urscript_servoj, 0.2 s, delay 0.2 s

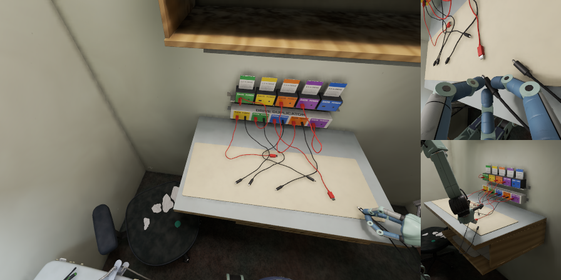R joints 65 53 97 -126 -68 -155, 325 -331 881, 49 58 -65, -42 -49 -76, 11, tips 0 -19 147, 13 1 144, -8 -2 140. Torso joints 306. Base. Head 8 50. Camera 46 221 1555, 64 9 -77, 14 -99 0
servoj([1.1308, 0.9327, 1.6927, -2.2009, -1.1870, -2.7127])
rq_move(235)
set_thumb([0.000, -0.019, 0.147])
set_index([0.013, 0.001, 0.144])
set_middle([-0.008, -0.002, 0.140])
set_torso([0.306])
set_base([0.000, 0.000, 0.0000])
set_head([0.1411, 0.8713])

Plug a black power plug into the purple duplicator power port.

servoj([1.1315, 0.9258, 1.6938, -2.2036, -1.1930, -2.7074])
set_thumb([0.000, -0.018, 0.146])
set_index([-0.008, -0.003, 0.132])
set_middle([0.014, -0.004, 0.125])
set_base([0.000, 0.000, 0.0001])
